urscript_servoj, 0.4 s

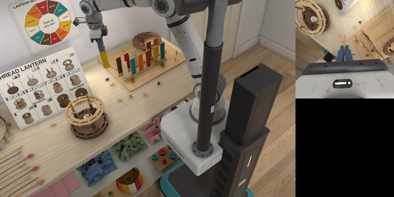R joints -28 22 87 -1 71 -26, 542 254 327, 0 -1 -100, 81 -58 1, 4. Torso joints 505. Base. Camera -518 619 1092, 61 -33 -72, -56 -83 -9
servoj([-0.4887, 0.3766, 1.5197, -0.0097, 1.2454, -0.4556])
rq_move(246)
set_torso([0.505])
set_base([0.000, 0.000, 0.0000])

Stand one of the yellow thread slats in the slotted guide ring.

servoj([-0.6683, 0.4337, 1.4915, -0.0025, 1.2159, -0.0302])
rq_move(255)
